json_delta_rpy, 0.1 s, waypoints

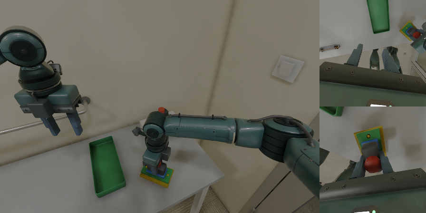R 431 9 897, 0 -1 -100, 92 -39 0, 33. L 397 241 1120, -1 -1 -100, 0 -100 1, 50. Base. Head 0 37. Camera 117 0 1404, 80 0 -60, 0 -100 0

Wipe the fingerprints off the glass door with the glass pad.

{"right": {"position": {"x": 2.2, "y": 10.3, "z": -47.4}, "rotation": {"roll": 0.3, "pitch": -0.3, "yaw": 0.1}, "grip": 0.00}, "left": {"position": {"x": -0.4, "y": 0.3, "z": -0.1}, "rotation": {"roll": -0.3, "pitch": 0.3, "yaw": 0.5}}, "base": {"forward": -0.1, "left": 0.0, "turn_left": 0.0}, "head": {"pan": 1.0, "tilt": 0.0}}
